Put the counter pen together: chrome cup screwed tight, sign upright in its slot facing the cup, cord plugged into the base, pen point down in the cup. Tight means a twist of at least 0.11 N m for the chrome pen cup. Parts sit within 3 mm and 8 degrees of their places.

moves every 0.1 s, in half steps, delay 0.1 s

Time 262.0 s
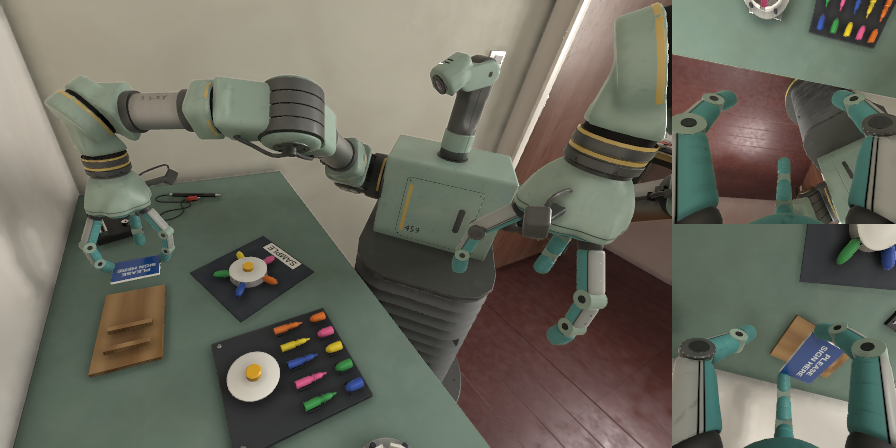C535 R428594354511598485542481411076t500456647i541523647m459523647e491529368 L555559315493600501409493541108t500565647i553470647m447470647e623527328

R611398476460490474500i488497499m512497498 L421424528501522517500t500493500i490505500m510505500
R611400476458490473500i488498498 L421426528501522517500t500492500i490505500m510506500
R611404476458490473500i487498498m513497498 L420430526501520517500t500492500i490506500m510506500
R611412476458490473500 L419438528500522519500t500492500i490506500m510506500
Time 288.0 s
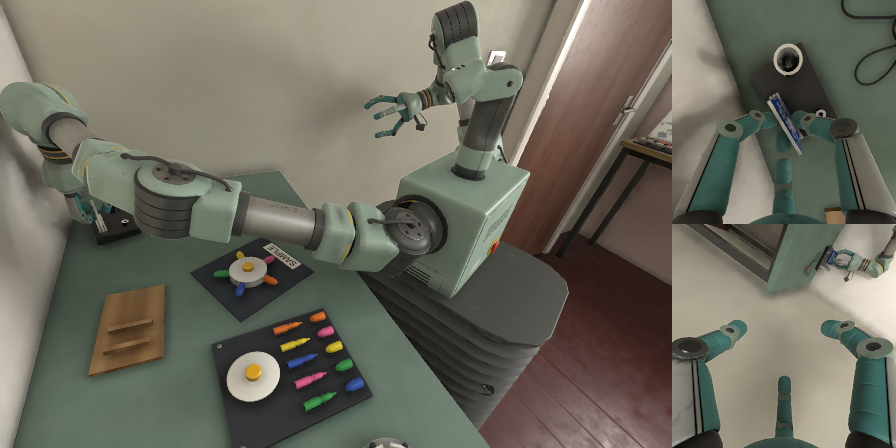C535 R538574504410539479462408488093t500445647i547527647m453528647e571507465 L380604391488596524577494564021t500519646i515491646m485490646e448564345

Lm499500500
hold
hold
L504478500
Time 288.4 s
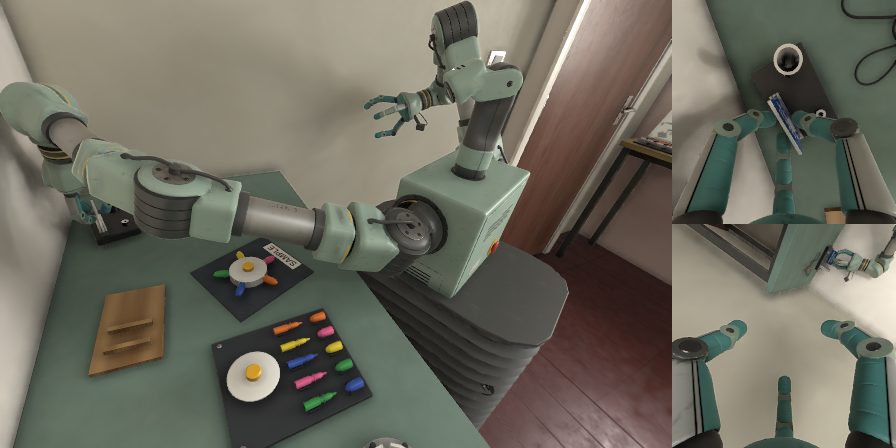C535 R538574504411539479462408488093t500445647i547527647m453528647e571507465 L380604391488596524577494564022t500519646i516490646m484490646e448564345

L506460500t500501500i501500500m499500500
L510436506
L518428516498502498500
L537448541496506492500
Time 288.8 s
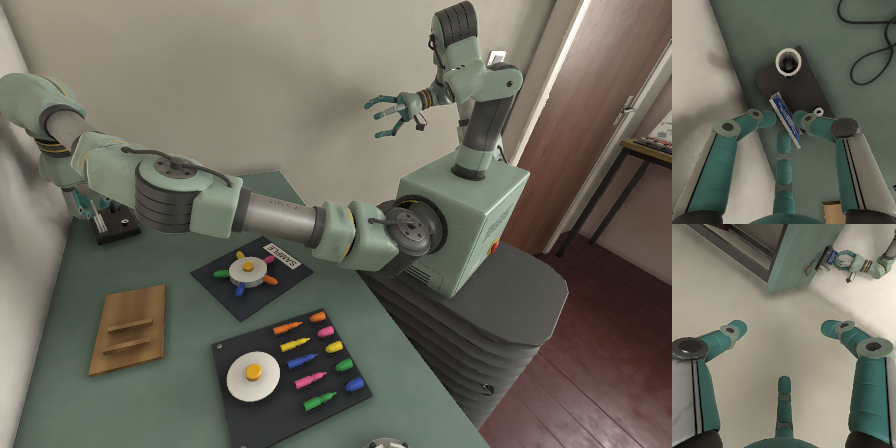C535 R538574504411539479462408488093t500445647i547527647m453528647e571507465 L380597392488596524577494563024t500520646i517490646m483490646e449560348

L556480570494510486500
L574512590494514482500
L581528600493516480500
L585532602495516478500
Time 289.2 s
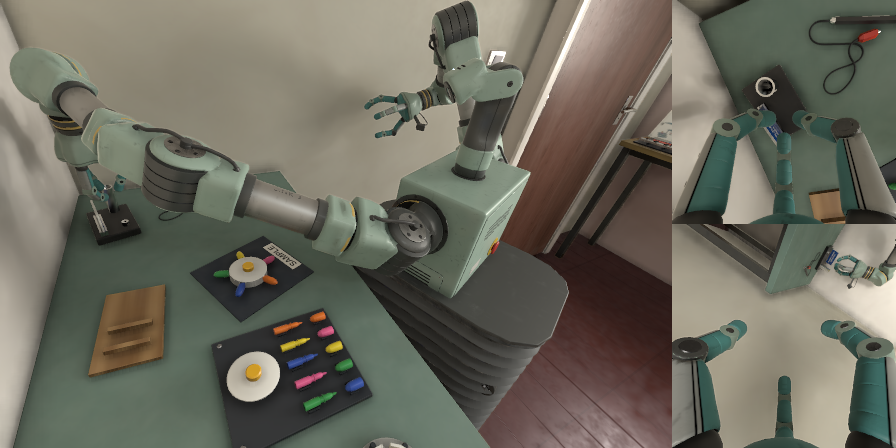C535 R538574504410539479462408488093t500445647i547527647m453528647e571507465 L388595402496598522580490560024t500520646i517490646m483490646e449558355

L587530604495516478500
L587532604495516478500
L587530602495516478500
L581530596495514480500
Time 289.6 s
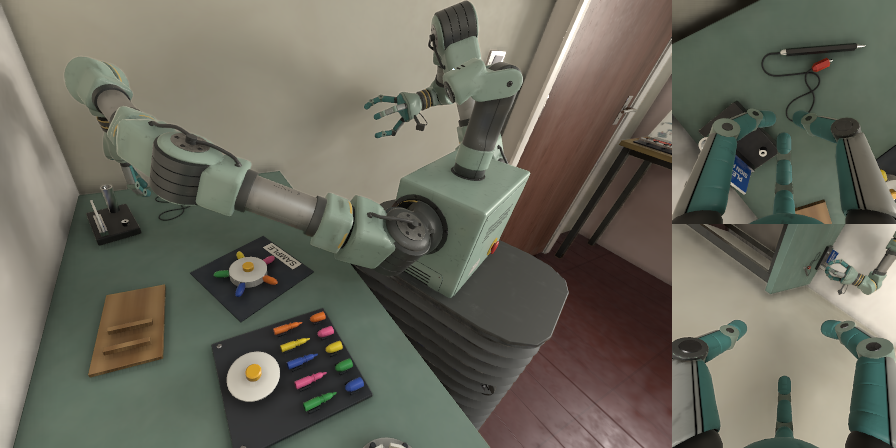C535 R538574504411539479462408488093t500445647i547527647m453528647e571507465 L402601418510598518583482553024t500520646i517490646m483490646e448559363

L572526586494512482500
L556520568496510486500
L543514547498508490500
L525506527
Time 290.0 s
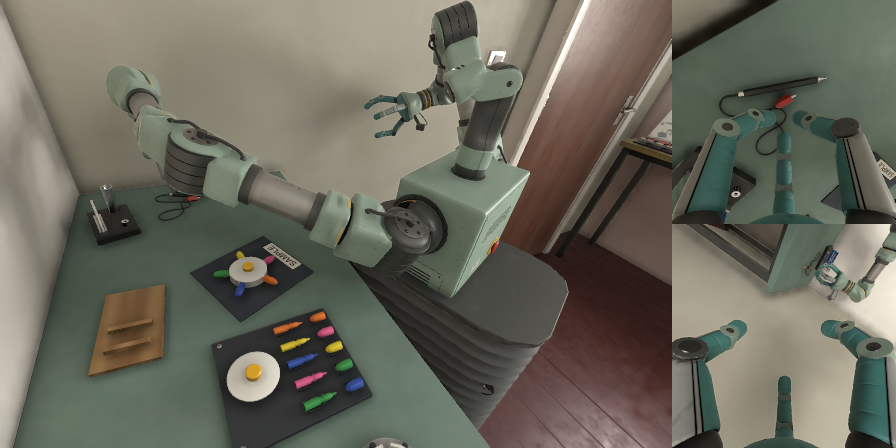C535 R538574504410539479462408488093t500445647i547527647m453528647e571507465 L413605432520597514584475548024t500520646i517490646m483490646e449561373

L516502512
L508498504
hold
hold
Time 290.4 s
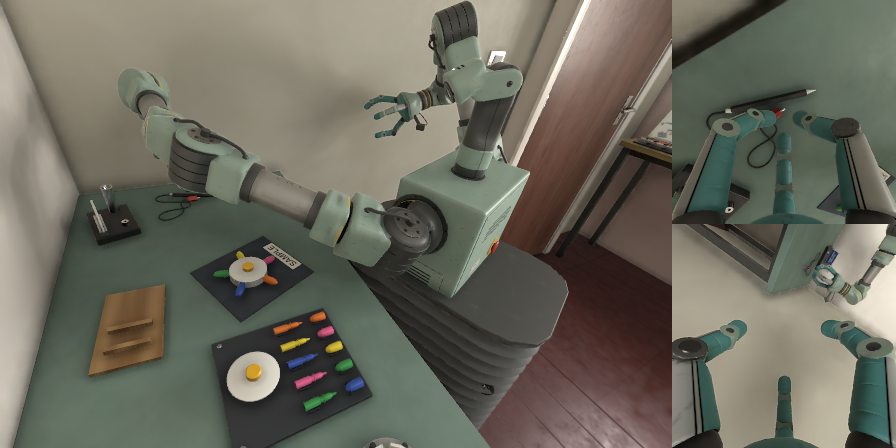C535 R538574504410539479462408488093t500445647i547527647m453528647e571507465 L415606434522597514585474546024t500520646i517490646m483490646e449561374

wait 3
L502498498
hold
hold
L496510496
L492520492498502500500
L486530490
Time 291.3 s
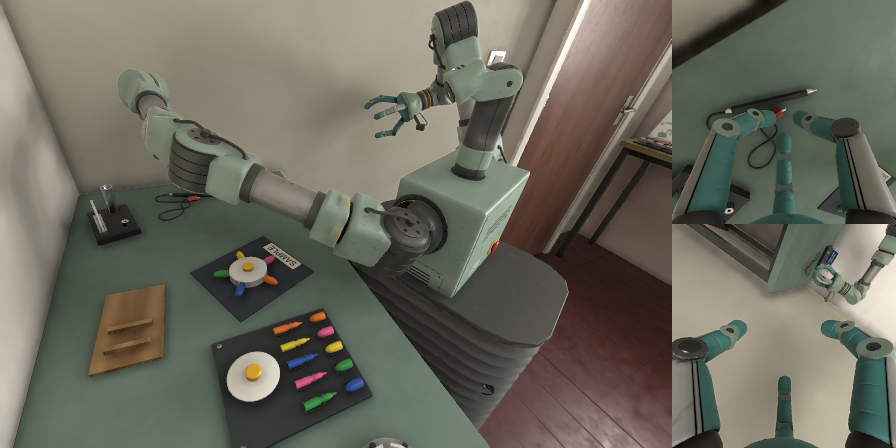C535 R538574504410539479462408488093t500445647i547527647m453528647e571507465 L414608433522597513585474546024t500520646i517490646m483490646e448562374

L486532490
L490530494
L498526496
L504520500
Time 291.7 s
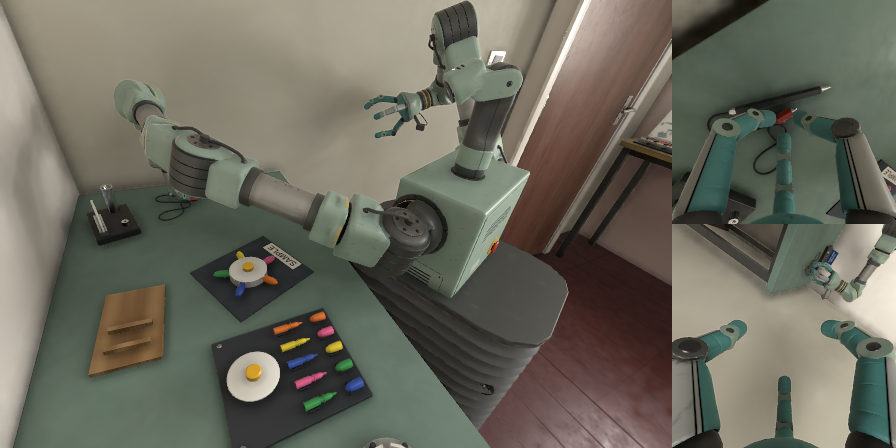C535 R538574504411539479462408488093t500445647i547527647m453528647e571507465 L412613433523597513585474546024t500520646i517490646m483490646e448565374

L510514502
L514508506
L518504508
L520502509
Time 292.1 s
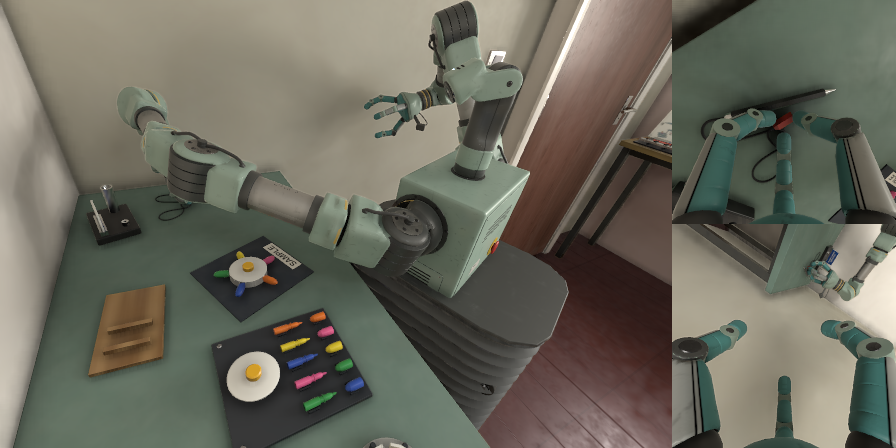C535 R538574504410539479462408488093t500445647i547527647m453528647e571507465 L413615433522597513585474546024t500520646i517490646m483490646e447566373

L520500509
L516502506
L512504504
L508504502
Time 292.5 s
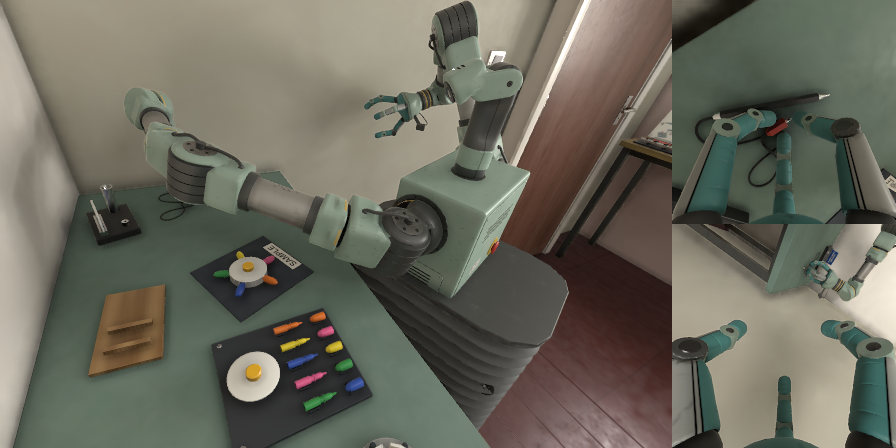C535 R538574504410539479462408488093t500445647i547527647m453528647e571507465 L416616434522597513585474546023t500520646i517490646m484491646e447566372

L508504500m498499501
hold
Li501499501m498499502
Lm497499502
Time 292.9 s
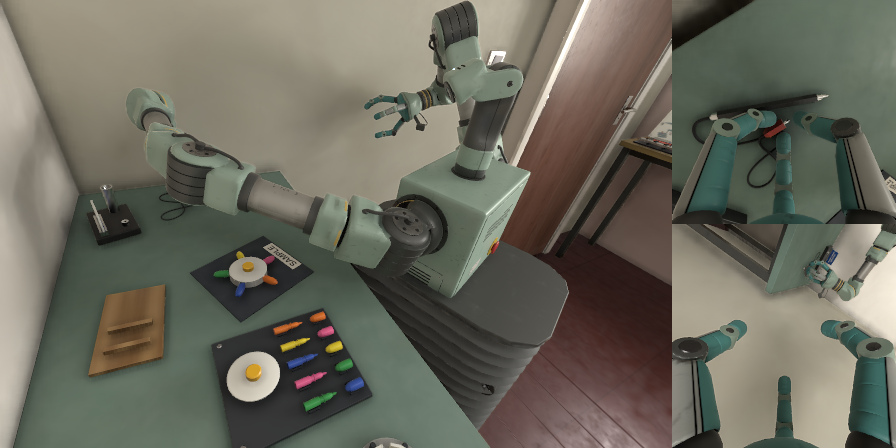C535 R538574504410539479462408488093t500445647i547527647m453528647e571507465 L416616434522597513585474546023t500520646i517490646m484490646e447566372

Lt500496501i498501501m501501502
Lt500496500i497502500m502502501
Lt500495500i496502500m503503500
Lt500494500i496502500m504502500
Li496502500m503502500
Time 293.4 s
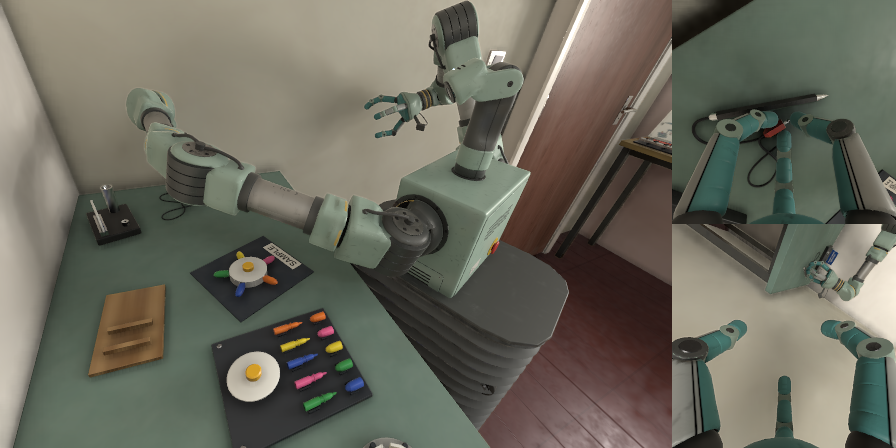C535 R538574504410539479462408488093t500445647i547527647m453528647e571507465 L416616434522597513585474546015t500515647i514492646m487493646e447567372

Lt500495500i501499501m499499501
Lt500498499i498501499m502500499
Lt500495497i493503497m506503497
Lt500494497i492505496m508504497
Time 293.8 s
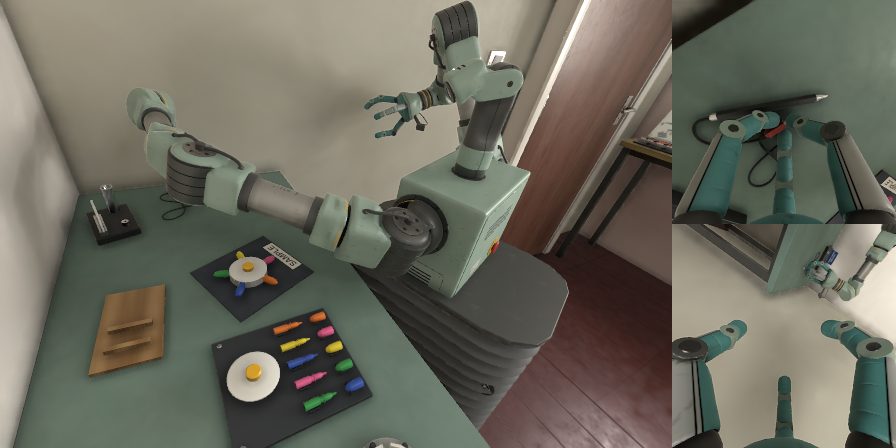C535 R538574504410539479462408488093t500445647i547527647m453528647e571507465 L416616435522597513585474546011t500511647i513493646m488494646e447567372

hold
hold
hold
Rt500498500i502501500m498500500
Rt500492501i507504501m492504501
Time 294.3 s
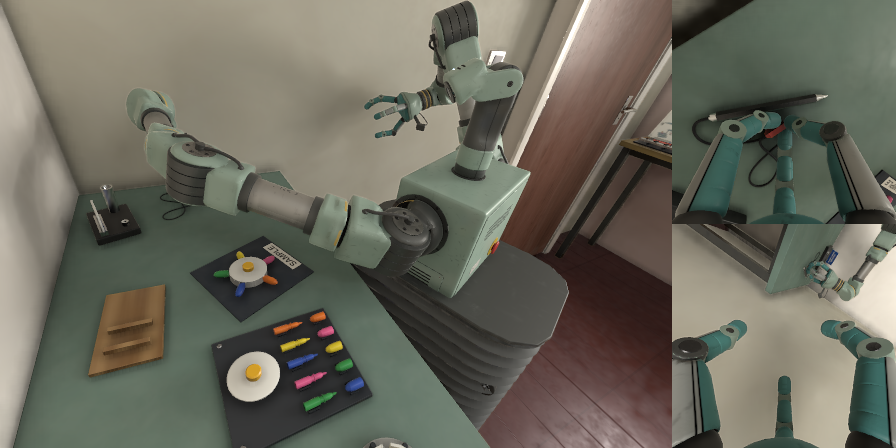C535 R538574504410539479462408488093t500445647i547527647m453528647e571507465 L416616435522597513585474546007t500509646i512494646m489495646e447567372

Rt500482501i515509501m484508501
Rt500479500i520511500m480511500
Rt500482499i516509499m484509499
hold
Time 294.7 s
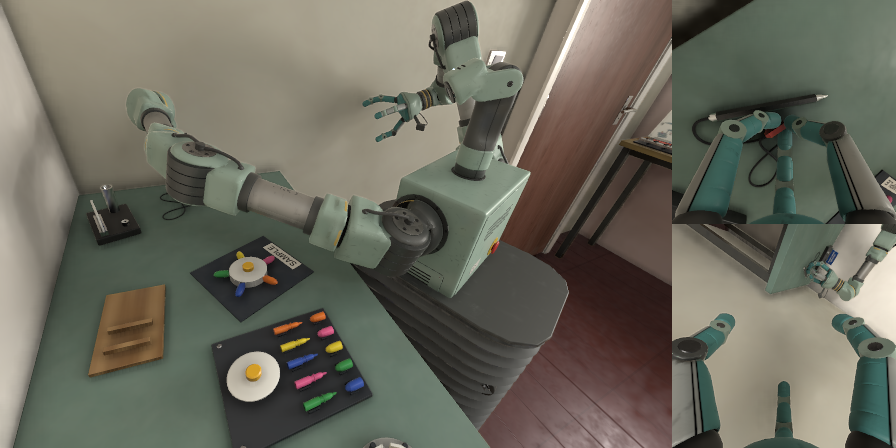C535 R538574504410539479462408488136t500424648i566538648m434538648e571507465 L416616435522597513585474546007t500509646i512494646m489495646e447567372

Ri503502499
hold
hold
Rt500510500i493496500m508496500 L502484500
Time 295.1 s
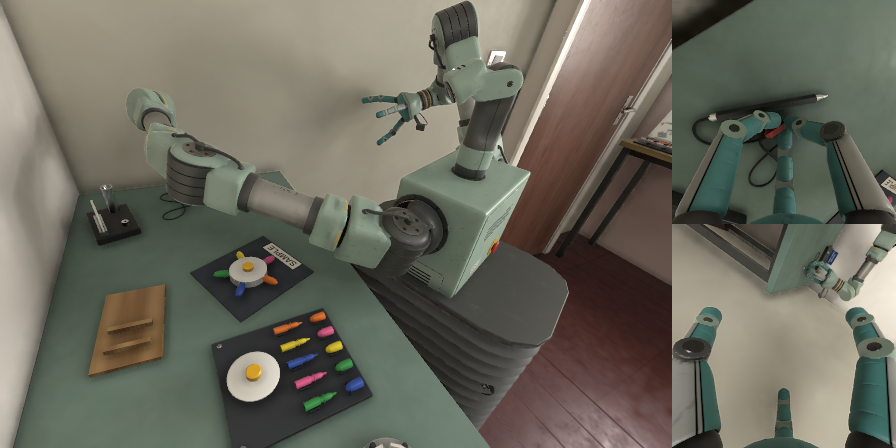C535 R538574504410539479462408488142t500418647i571541647m429541647e571507465 L416616435522597513585474546007t500509646i512494646m489495646e447567372

Rt500512500i490494500m511494500 L502468500
Rt500510499i490494499e512496504 L502464500
Rt500507499i491495499m508495499e530488505
Rt500506500i490494500m509495500e548482505 L504486498
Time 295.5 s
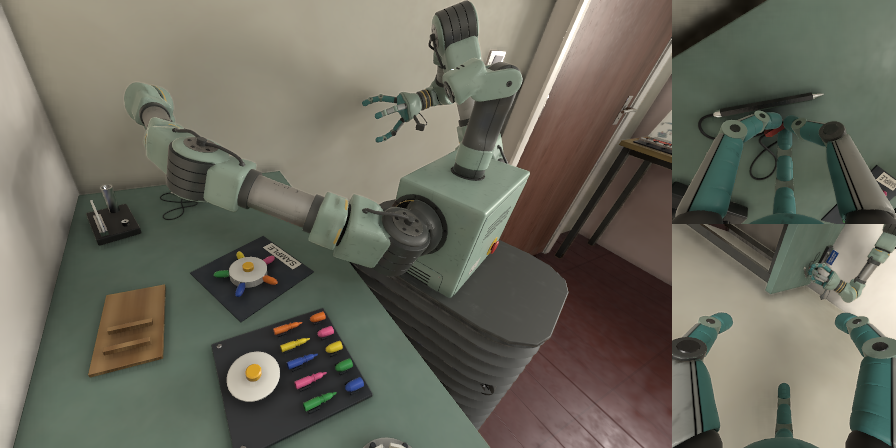C535 R538574504411539479462408488120t500431647i558534646m441534647e573506465 L416612435522597513585474546006t500508645i511495646m489495646e448564373

Rt500506500i489494500m509495500e554480505
R498498500t500506500i489494500m510494500e546484503 L508484504502504502500
R494498498500500498500t500507500i489494500m510494500e526492501 L514464514506510504500
R486498498500500496500t500508500i489494500m510494500e500498494 L525454529510520508500
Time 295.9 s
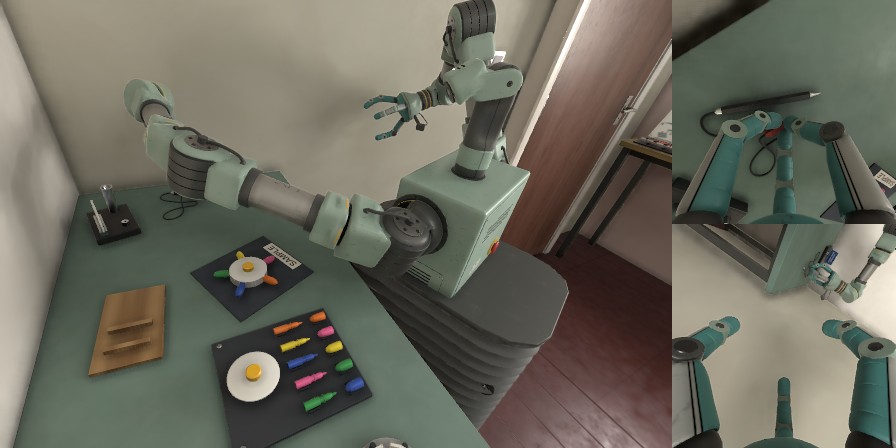C535 R537574504411539479462408489095t500440647i545526646m453527647e581503466 L417610435522597513586474544006t500508645i511495646m489495646e448563373

R476498495500500494500t500508500i489494500m510494500 L537460545516528512500
R468500493502498492500t500508500i490494500m510494500 L545474555520536517500
R464500493500498492500t500509500i490494500m510494500 L548484561522540517500
R464500493502498492500t500509500i490494500m511494500 L548486563524540519500
